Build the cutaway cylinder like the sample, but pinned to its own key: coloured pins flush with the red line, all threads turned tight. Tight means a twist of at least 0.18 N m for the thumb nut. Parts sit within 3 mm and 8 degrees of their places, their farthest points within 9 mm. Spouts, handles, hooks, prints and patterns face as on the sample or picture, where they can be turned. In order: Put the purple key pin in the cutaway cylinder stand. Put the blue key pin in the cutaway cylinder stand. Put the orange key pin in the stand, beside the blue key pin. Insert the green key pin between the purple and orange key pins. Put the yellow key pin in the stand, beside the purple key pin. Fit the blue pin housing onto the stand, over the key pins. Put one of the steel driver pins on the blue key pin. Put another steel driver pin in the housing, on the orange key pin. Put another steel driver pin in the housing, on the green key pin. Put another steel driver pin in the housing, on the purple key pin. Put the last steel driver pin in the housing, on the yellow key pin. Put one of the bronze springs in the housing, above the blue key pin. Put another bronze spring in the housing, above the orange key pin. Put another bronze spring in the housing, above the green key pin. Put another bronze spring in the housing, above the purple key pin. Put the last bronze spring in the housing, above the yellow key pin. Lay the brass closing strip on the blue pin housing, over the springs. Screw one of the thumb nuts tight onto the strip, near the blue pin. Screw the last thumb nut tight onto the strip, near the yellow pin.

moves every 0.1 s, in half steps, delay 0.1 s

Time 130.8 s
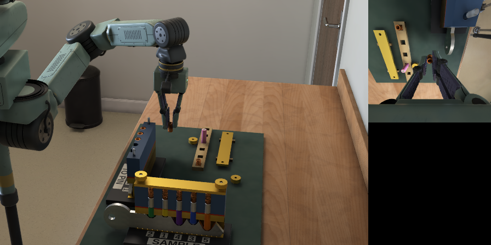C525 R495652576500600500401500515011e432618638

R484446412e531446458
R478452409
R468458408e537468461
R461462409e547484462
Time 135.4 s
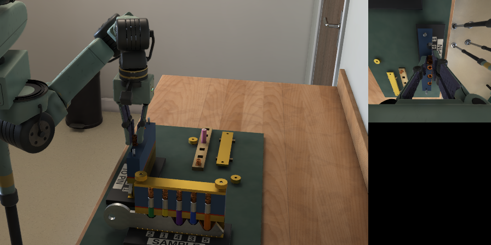C525 R475642533500600500401500515011e456607617

R499500499
R500504500
R500504500
R500504500
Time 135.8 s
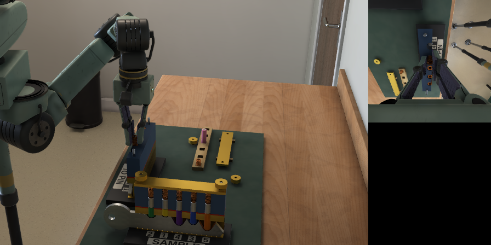C525 R475643533500600500401500516011e456607617

hold
R500502500
R500504500
hold
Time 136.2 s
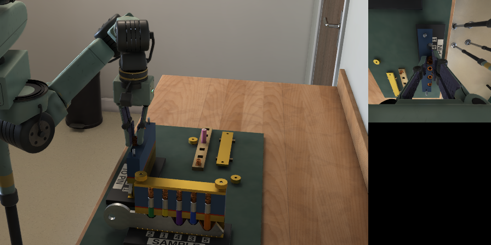C525 R475643533500600500401500515011e456607617

R500504500
hold
R500504500
hold
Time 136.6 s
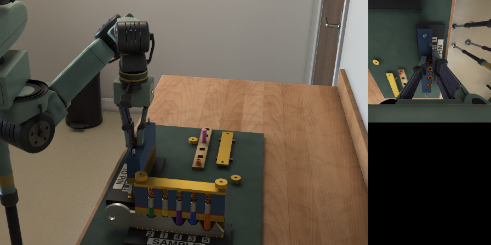C525 R475644533500600500401500515011e456608617

R500504500
hold
R500504500
hold
R500504500
R500506500500500500500
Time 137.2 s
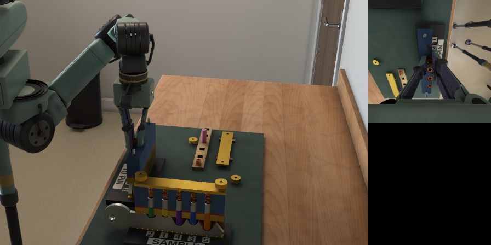C525 R475644533500600500401500515011e456608618

R500504500
hold
R500504500500500500500
hold
R500500500
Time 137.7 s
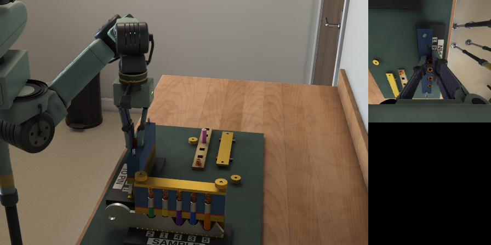C525 R475644533500600500401500515011e456608618

hold
hold
hold
hold
R500500500500500500512
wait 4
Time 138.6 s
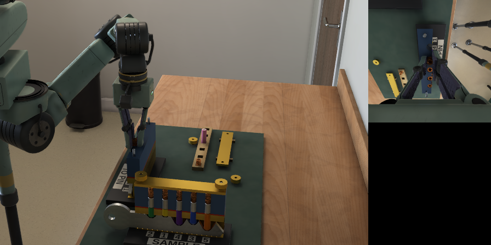C525 R475644533500600500401500515011e456608618

hold
hold
hold
hold
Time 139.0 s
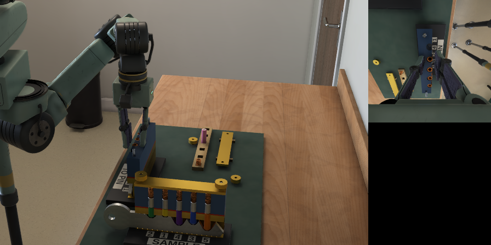C525 R475644533500600500401500516023e456608618

R500490500
R504480501
R514474509
R530478519
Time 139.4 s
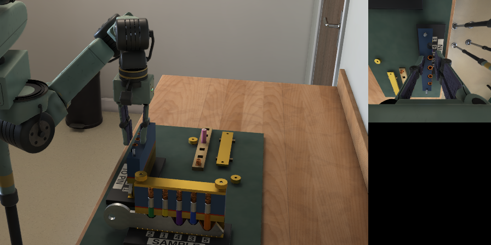C525 R475642533500600500401500515023e456607617

R549492533
R565506543
R577520550
R582530554
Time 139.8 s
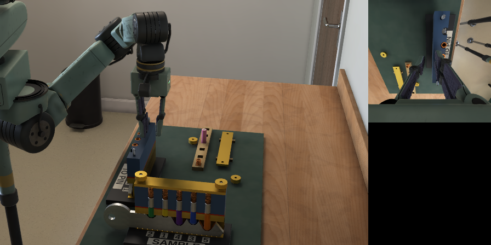C525 R486640540500600500401500515023e456610619

R582540554
R577546550e503530514
R575554547e491508511
R569562541e493508510
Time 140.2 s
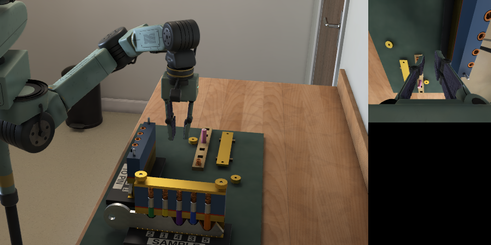C525 R503649551500600500401500515023e457618623

R554564531501500499500e500520508
R539564520
R521550513
R508536509
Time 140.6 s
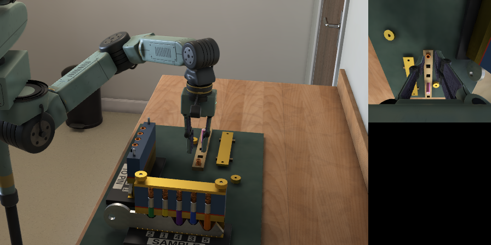C525 R513662557499600500401499515023e457622624

R503522506
R501514504
hold
hold
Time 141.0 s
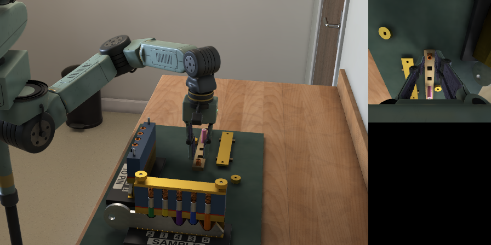C525 R514666558500600500401500515023e457625626

R500500500
hold
R500502500
R501508501
R501514501
R501520501
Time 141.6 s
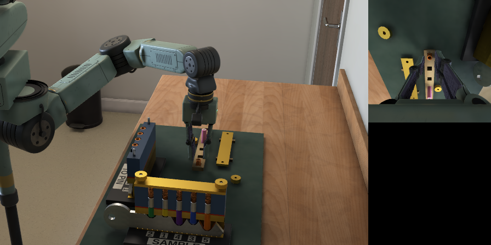C525 R514667558500600500401500515023e457625626

R500520500
R500516500
R500510500
hold
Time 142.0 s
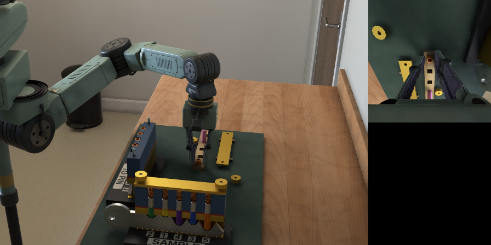C525 R514671559500600500401500516023e457627627

R500502500
R500500500500500500485
hold
hold
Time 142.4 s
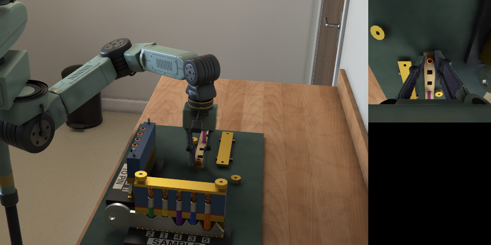C525 R514672559500600500401500515023e457627627

hold
hold
hold
R500500500500500500496
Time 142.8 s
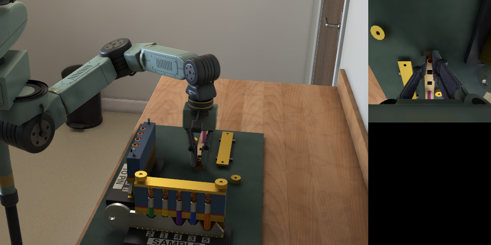C525 R514671559500600500401500515012e457627627

hold
R500498500
R500486500
R500470500
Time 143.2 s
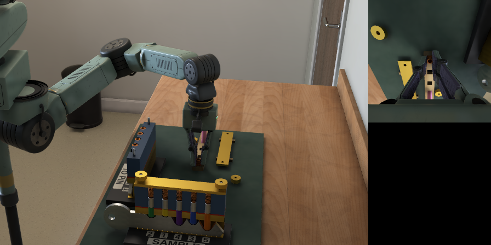C525 R514671559500600500401500515011e457627627

R494448494
R485432487
R465424473
R448422459
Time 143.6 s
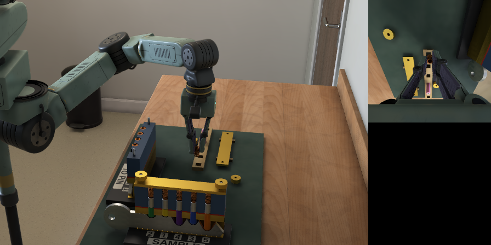C525 R512660557500600500401500515011e457622625

R435428446
R428436439
R423444436
R423452436
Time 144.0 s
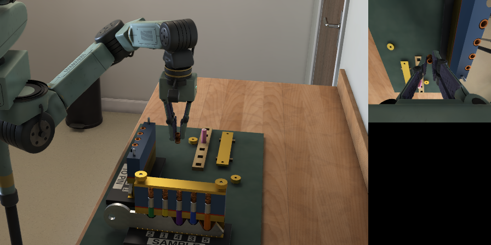C525 R500646547501600501401501515011e456612621

R418458434
R420466433
R427476440e520484469
R438488449e528500475
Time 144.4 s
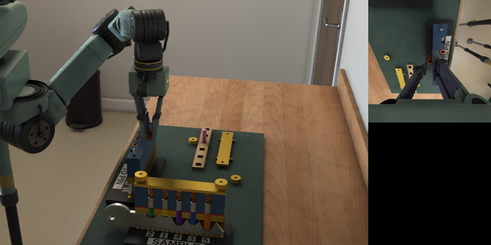C525 R484637534501600501401501516011e455603615

R458504466
R477516480
R492518491499500501500
R497514497
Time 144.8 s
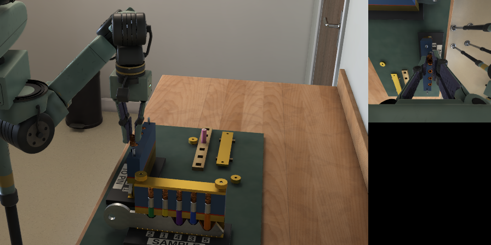C525 R474637526500600501401500516011e459603611

hold
hold
hold
R500502500
R501508499
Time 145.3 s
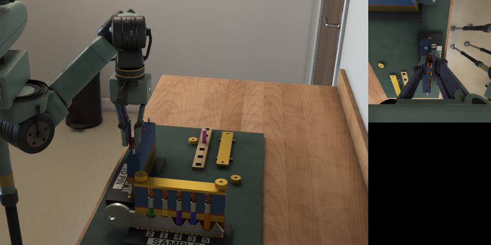C525 R474639526500600500401500515011e459604611

R501512499
R500512500
R499510501
R500510500
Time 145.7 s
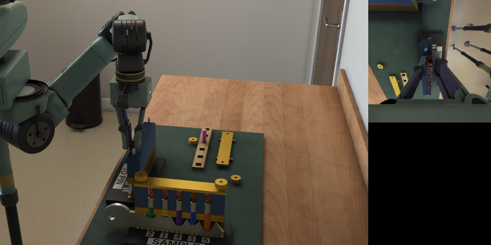C525 R474641526500600500401500515011e460604611

R500512500
R500512500
R500510500
hold
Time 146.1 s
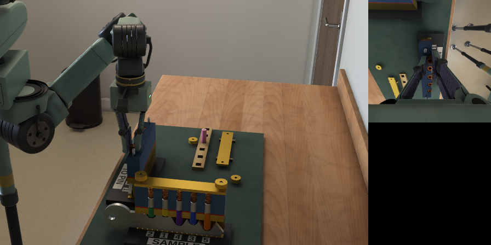C525 R474643526500600500401500515011e460605612

R500502500500500500512
hold
hold
hold
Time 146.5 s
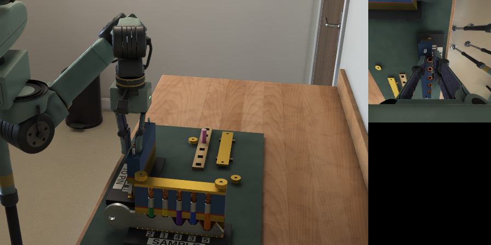C525 R474644526500600500401500515019e460605612

hold
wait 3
R501490501
R504480504
R517478514
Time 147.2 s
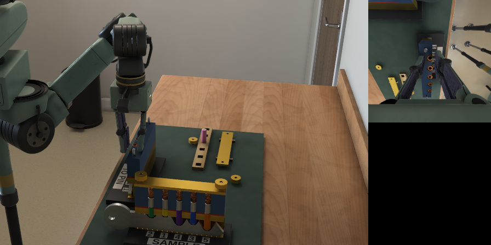C525 R474643526500600500401500515023e460605612

R532482530
R552494550
R567504563500500500521
R575512570
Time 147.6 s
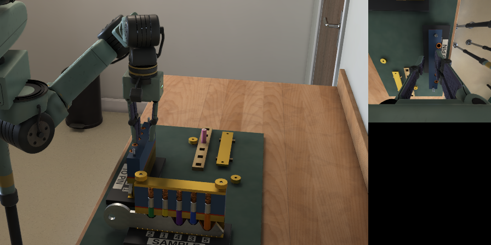C525 R482640533500600500401500515023e459607615

R579518574
R580522575
R579524574e481514524
R580526575e476500521
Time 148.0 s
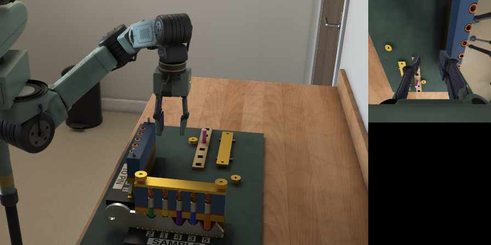C525 R498644548499600499401499516045e458616621

R579528574e484506515
R579532571
R577534570
R576536568e497502503
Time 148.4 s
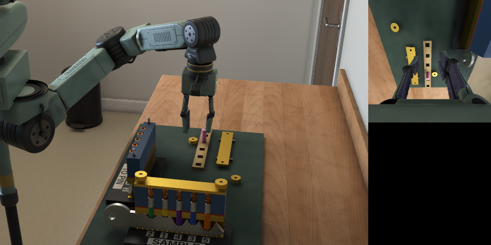C525 R513649562499600500401499516044e455618624

R576540568e496496501
R568540560
R558540550
R539538534
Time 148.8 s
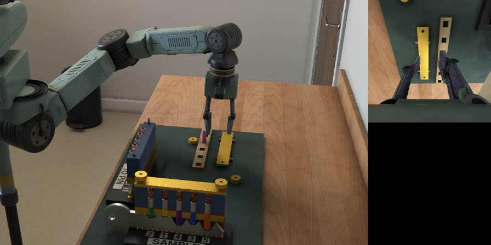C525 R529658577499600500401499516044e456620625

R524532521
R511522511
R504514504
hold
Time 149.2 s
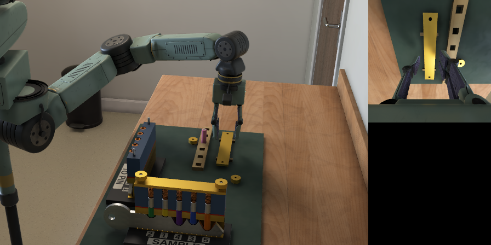C525 R534664581499600500401499516044e458624625

hold
hold
R499512499
R499524499500502500500
R499534499
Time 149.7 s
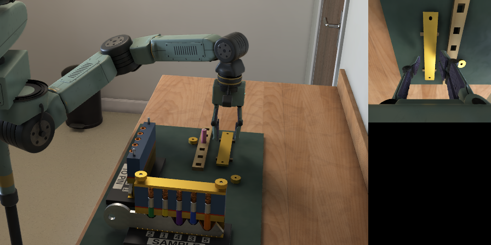C525 R534665581500600500401500516044e458625625

R500534500
R500528500
R499518501
R500510500
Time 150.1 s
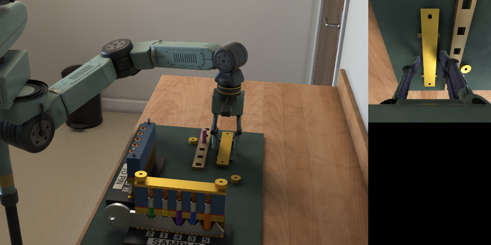C525 R534672581500600500401500516044e458628627

hold
R500500500
R500498500500500500481
hold
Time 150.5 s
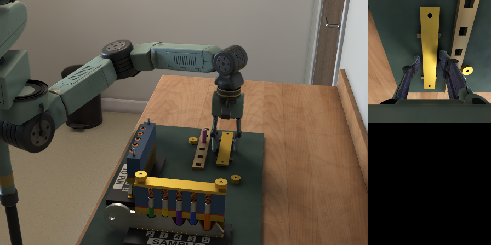C525 R534673581500600500401500516044e457628627

R500500500
hold
hold
hold
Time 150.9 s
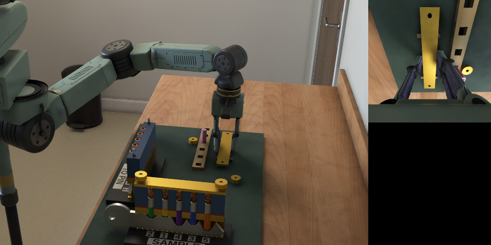C525 R534673581500600500401500516032e457628627

hold
hold
R500498500500500500490
R500486500
R497470497
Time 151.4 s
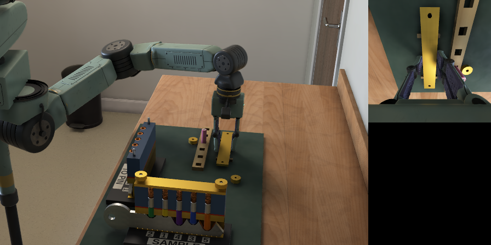C525 R534673581500600500401500516032e457628627

R480450486
R462438473
R445434459
R432432449
